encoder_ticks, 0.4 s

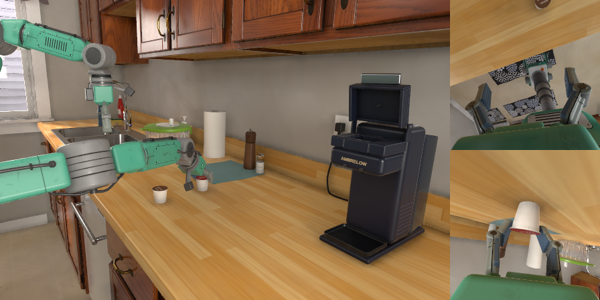R joints 98 1 72 46 -75 -33 3, 779 49 43, 58 50 -65, -66 75 0, 47. L joints 159 -1 33 86 -12 -75 34, 462 85 232, 0 0 -100, 0 -100 0, 116. Torso joints 237. Base. Camera 353 -941 398, 45 86 -23, 89 -46 2
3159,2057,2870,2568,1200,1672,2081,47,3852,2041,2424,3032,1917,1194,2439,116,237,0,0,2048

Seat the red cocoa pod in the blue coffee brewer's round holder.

3177,2069,2899,2579,1186,1640,2086,44,3852,2041,2424,3033,1917,1195,2440,116,238,0,0,2048
